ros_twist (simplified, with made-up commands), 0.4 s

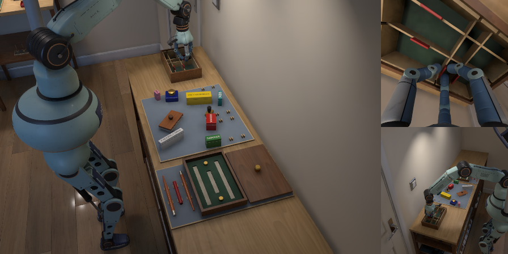R 554 302 50, 3 -5 -100, 1 100 -5, 13, tips 0 -15 147, 12 7 146, -12 7 146. Base. Camera 182 -1165 952, 19 72 -67, 96 -28 -3

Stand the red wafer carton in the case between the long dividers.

twist: {linear: {x: 0.001, y: 0.000, z: 0.058}, angular: {x: 0.00, y: 0.00, z: 0.00}}
gripper: {position: 0.013}
thumb: {thumb_x: 0.000, thumb_y: 0.000, thumb_z: 0.000}
index: {index_x: 0.000, index_y: 0.000, index_z: 0.000}
middle: {middle_x: 0.000, middle_y: 0.000, middle_z: 0.000}
cmd_vel: {linear: {x: 0.000, y: 0.000}, angular: {z: 0.000}}
